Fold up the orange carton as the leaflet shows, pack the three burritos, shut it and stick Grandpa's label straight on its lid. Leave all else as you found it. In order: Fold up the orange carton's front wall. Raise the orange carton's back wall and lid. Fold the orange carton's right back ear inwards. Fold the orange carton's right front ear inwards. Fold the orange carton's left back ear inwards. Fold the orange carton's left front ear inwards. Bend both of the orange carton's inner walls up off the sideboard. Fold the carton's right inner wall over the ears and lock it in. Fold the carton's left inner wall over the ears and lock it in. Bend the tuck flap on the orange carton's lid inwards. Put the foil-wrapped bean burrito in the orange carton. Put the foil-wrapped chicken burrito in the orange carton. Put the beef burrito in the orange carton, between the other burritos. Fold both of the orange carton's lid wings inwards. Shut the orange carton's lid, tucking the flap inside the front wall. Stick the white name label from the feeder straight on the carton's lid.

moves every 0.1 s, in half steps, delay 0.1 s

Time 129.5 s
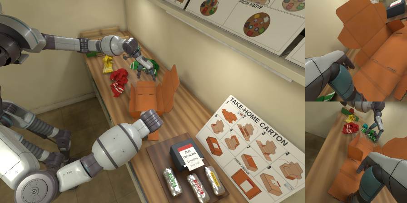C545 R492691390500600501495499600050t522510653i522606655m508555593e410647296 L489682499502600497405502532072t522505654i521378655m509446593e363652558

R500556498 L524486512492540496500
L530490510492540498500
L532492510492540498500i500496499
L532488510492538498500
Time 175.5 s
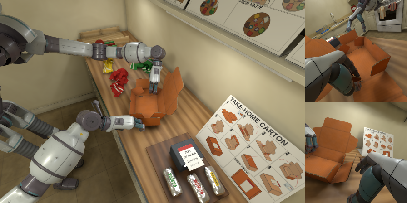C545 R473677383518592534598481500084t521506653i530610655m506610654e372660271 L499685467488599499493500600012t522458653i529426654m506425654e403647526

Lt500499500i500502500m500501500
Lt500493498i500506499m500503499
Lt502478492i500515494m500508496
Lt499504502i500498501m500500501
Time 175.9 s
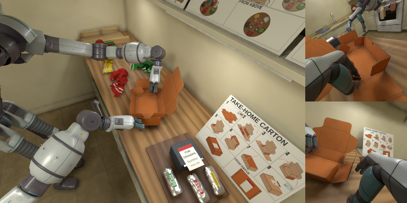C545 R473677382518592535598481500084t521506653i530610655m506610654e372660271 L499685467488599499493500600001t522451651i530431653m506428654e403647526

Lt500503501i500499500m500499500
Lt501492497i500507498m501503499
Lt503477491i500516494m501508497
Lt503475490i499516494m501509497
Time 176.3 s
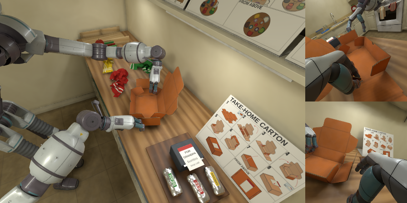C545 R473677382518592535598481500084t521506653i530610655m506610654e372660271 L499685467488599499493500600000t522451651i530432653m506429653e403647526

L498502500500500498500m500508497
L492514498500500494500i499515494
L486528498502500488500i500516493
L486534494502500488500
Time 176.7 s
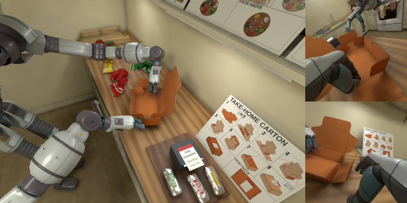C545 R473677382518592535598481500084t521506653i530610655m506610654e372660271 L498686467491600499493500600000t522450651i529433653m506431653e402648527

L490536492500500490500
L494532492500500494500
L496530494500500496500
L498528496
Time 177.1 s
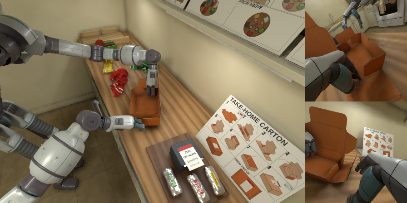C545 R473677383518592535598481500084t521506653i530610655m506610654e372660271 L496692466498600500493500600000t522450651i530433653m506431652e397653530

L500532498
hold
hold
L500530498
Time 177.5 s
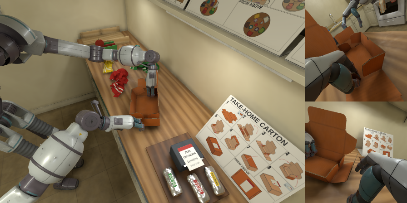C545 R472677382518592535598481500084t521506653i530610655m506610654e372660271 L496693466499600499493501600000t522450651i530433653m506431652e396654530

hold
hold
L502530498502502506500
L502530498502502510500
L502530498502502512500
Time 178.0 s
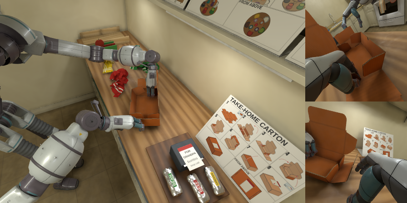C545 R472677382518592535598481500084t521506653i530610655m506610654e372660271 L496693466498600499493501600000t522450651i530433653m506432652e396654530

L502530498500500512500
L502528498500500510500
hold
hold
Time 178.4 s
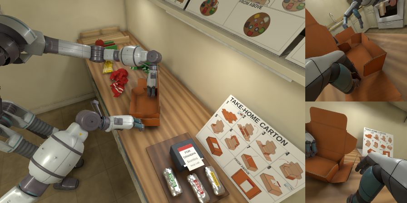C545 R472677382518592534598481500084t521506653i530610655m506610654e372660271 L496693466493600499493501600000t522450651i530433653m506431652e398653528

R506502530498516498500
R506502560498532496500e544566580
R506502580498540494500e555578606
R508498578498538492500
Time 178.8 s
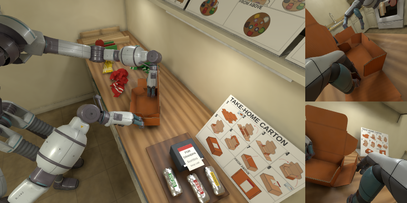C545 R473677390524592531597479486084t521506653i530610655m506610654e376666278 L496693465493600499493501600000t522450651i530433653m506432652e398653528

R516498570498528492500
R528500560496514492500
R540500548496498492500
R542500540496486492500
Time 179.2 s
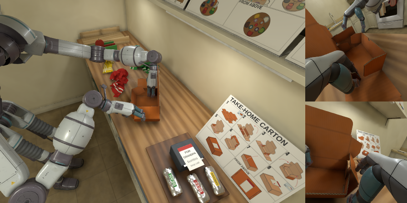C545 R476675403535590525592473471084t521506653i530610655m506610654e385678298 L496693465493600499493501600000t522450651i530433653m506431652e398653528

R534500536492476492500e522482500
R520500540490470492500e522476492
R512502542486472496500t501501500e528476500
R508504544484474502500
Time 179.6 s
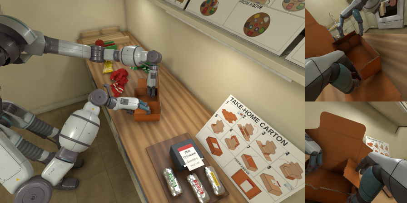C545 R481675411536590525593466489085t521505653i530611655m506610654e390675300 L496693465493600499493501600000t522450651i530433653m506431652e398653528

R510506542486474510500
R512512536492472520500i500499499
R514516526496472528500i500499500
R516518518496476532500t501502500m500498501
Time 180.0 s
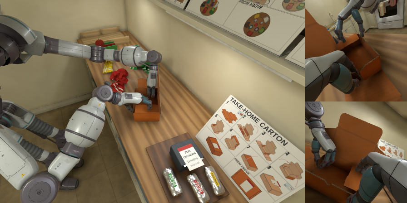C545 R482675419524595522596473510085t521505653i530610654m506612654e397670303 L496693465493600499493501600000t522450651i530433653m506431652e398653528

R516518508492480532500
R516518502488484532500m499498501
R514516496482486532500e546458522
R512516492476490532500e548456528
